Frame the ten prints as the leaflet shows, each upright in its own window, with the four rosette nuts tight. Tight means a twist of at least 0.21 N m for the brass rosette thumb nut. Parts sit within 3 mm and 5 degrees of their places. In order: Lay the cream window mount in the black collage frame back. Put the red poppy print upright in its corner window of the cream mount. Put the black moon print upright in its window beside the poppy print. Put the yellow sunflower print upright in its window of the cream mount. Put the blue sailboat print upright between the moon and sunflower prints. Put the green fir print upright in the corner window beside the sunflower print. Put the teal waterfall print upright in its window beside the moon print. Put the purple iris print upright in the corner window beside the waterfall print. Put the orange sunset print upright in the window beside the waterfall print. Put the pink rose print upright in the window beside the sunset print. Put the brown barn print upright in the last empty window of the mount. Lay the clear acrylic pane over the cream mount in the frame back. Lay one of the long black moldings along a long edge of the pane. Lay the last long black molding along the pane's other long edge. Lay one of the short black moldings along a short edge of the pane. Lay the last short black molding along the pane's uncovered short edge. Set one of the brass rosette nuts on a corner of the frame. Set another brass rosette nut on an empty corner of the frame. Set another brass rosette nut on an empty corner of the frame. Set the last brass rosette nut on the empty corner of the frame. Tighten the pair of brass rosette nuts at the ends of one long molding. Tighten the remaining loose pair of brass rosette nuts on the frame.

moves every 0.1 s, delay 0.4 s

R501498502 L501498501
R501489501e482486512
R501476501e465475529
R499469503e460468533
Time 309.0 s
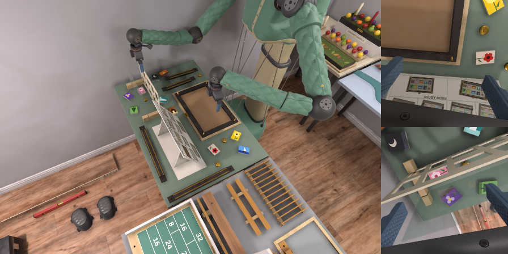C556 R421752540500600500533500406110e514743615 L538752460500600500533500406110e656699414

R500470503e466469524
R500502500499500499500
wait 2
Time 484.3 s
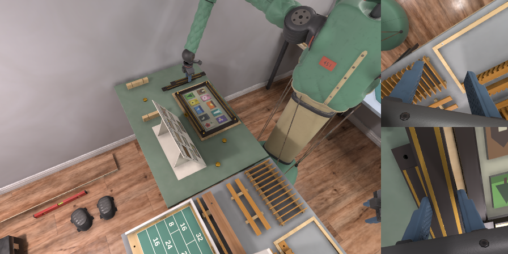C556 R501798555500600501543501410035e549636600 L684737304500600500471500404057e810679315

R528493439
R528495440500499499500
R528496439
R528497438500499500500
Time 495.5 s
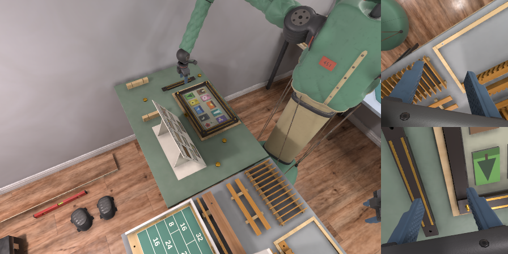C556 R490792551500600500548500412060e548636599 L684737305500600500471500404057e810679315

hold
hold
hold
hold
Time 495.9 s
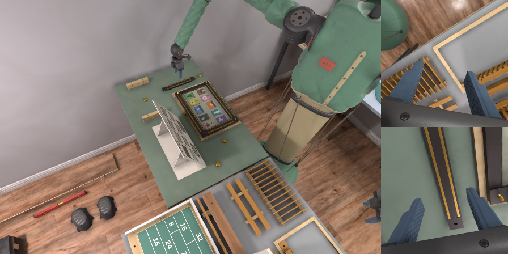C556 R481792563500600500548500412060e548636599 L684737305500600500471500404057e810679315

R502498500
hold
hold
hold
R502510500
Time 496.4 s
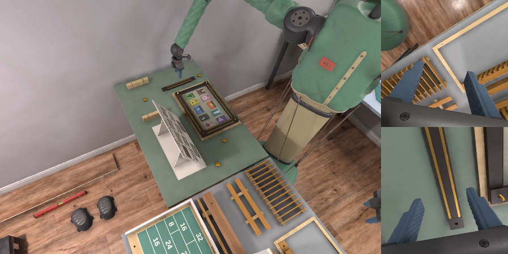C556 R481792562500600500548500412060e548636599 L684737305500600500471500404057e810679315

R502523500
R501536499
R500542500
R501539499
R501529500
R502519500501500500500
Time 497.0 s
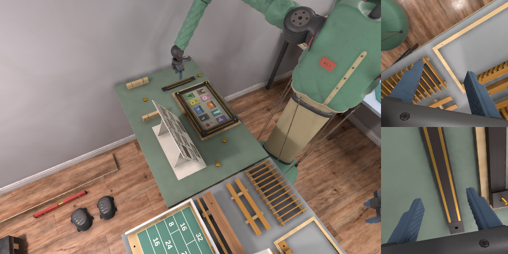C556 R482799562500600500548500412060e542641595 L684737305500600500471500404057e810679315

R502512500501500500469
R502504500
hold
hold
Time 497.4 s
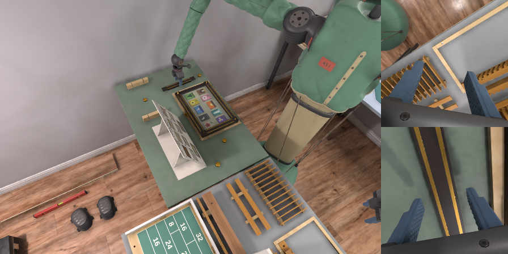C556 R481815562500600500548500412060e534648587 L684737304500600500471500404057e810679315

hold
hold
hold
hold
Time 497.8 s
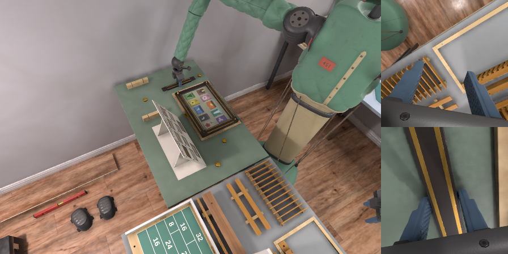C556 R482817562500600501548501412035e533649586 L684737305500600500471500404057e810679315

R502488500
R503477498
R511466489e520484519
R520461476
R529463464
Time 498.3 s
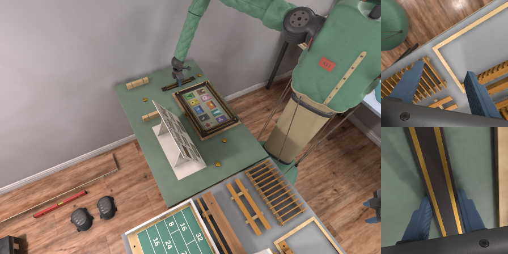C556 R481817562500600501548501412035e532649586 L684737304500600500471500404057e810679315

R535470456
R538478452e508495506
R539482451499501499500
R537488453
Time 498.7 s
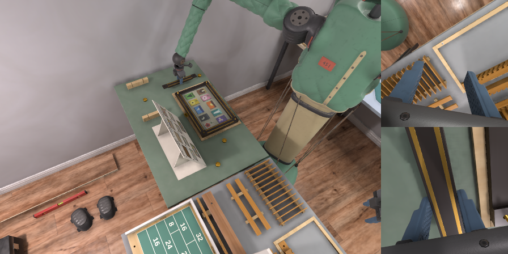C556 R485805557500600501548501412035e540642594 L684737305500600500471500404057e810678315

R534493458
R526496469500500500500
R517497481
R509498491
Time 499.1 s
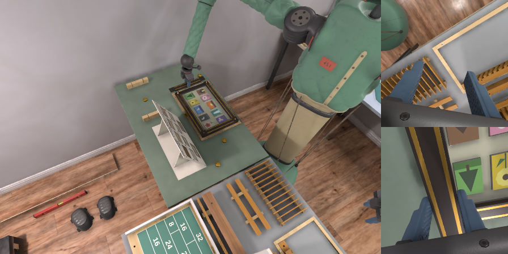C556 R500795538500600501547501412035e545638597 L684737304500600500471500404057e810679315

hold
hold
hold
hold
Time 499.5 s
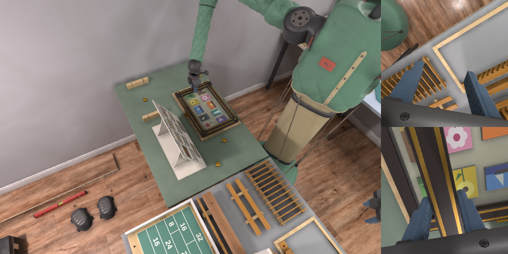C556 R511793524500600501547501412035e543639595 L684737304500600500471500404057e810679315

R499503512
R497507526e504500503
R495512541e507496506
R494516548e504497503
R495520544e498502498
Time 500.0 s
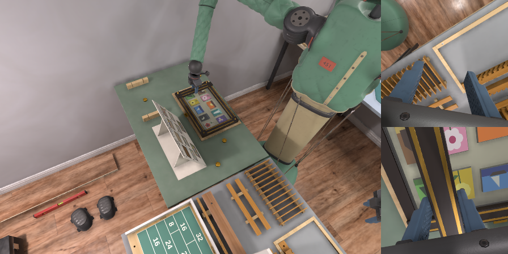C556 R512793523500600501547500412035e542639595 L684737305500600500471500404057e810679315

R496520531
R498516515
R501511505500501500500
hold
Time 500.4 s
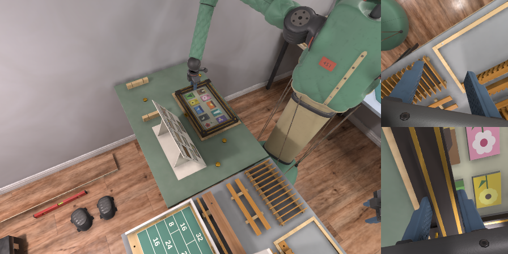C556 R509799538501600500547500412035e545638597 L684737305500600500471500404057e810679315

R502499500
hold
hold
R501499500
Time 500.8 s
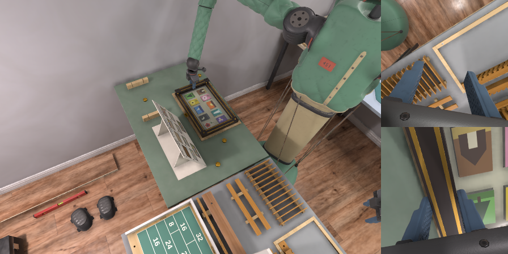C556 R508807547501600500547500412035e542640595 L684737304500600500471500404057e810680315

R500501500
R500503499
R501504499
R501504501
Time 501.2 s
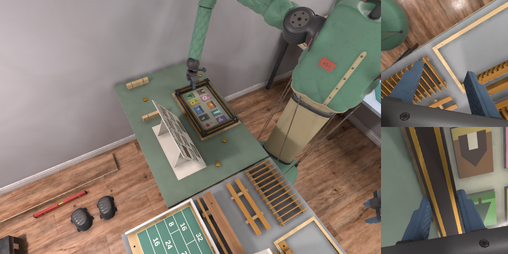C556 R508807547501600500546500411035e542640595 L684737305500600500471500404057e810679315

R501503502
R501503502
R501504501
R501504501
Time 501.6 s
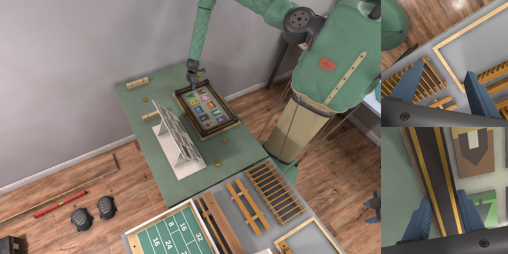C556 R508809547501600500546500411035e540642593 L684737304500600500471500404057e810679315

R501504501
hold
hold
R501498501
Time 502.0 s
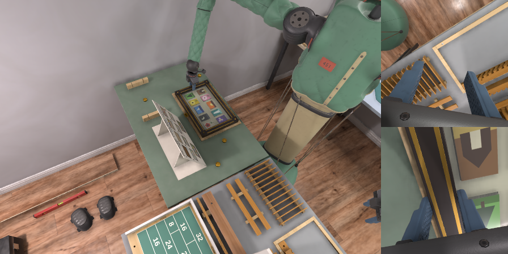C556 R508811547501600500547500411035e539643592 L684737304500600500471500404057e810679315

hold
hold
hold
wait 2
R501498500
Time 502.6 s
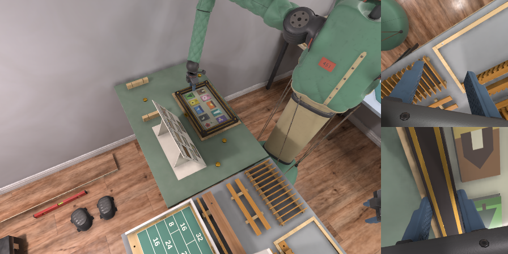C556 R508812547501600500546500411035e538643592 L684737304500600500471500404057e810679315

hold
hold
hold
R501498500500500500511
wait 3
R502497500
R502489501
R503481497500500501500
